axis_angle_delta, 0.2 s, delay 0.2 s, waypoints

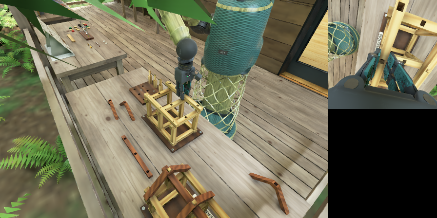R 696 -53 198, 0 0 -100, 91 -41 0, 20. Base. Camera 1336 211 743, -62 -37 -69, -50 86 0

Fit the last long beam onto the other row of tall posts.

position: 0.0 0.0 -0.8; rotation: -0.31 -0.21 -0.93 0.8; gripper: 1.1
base: 0.0 0.0 0.0
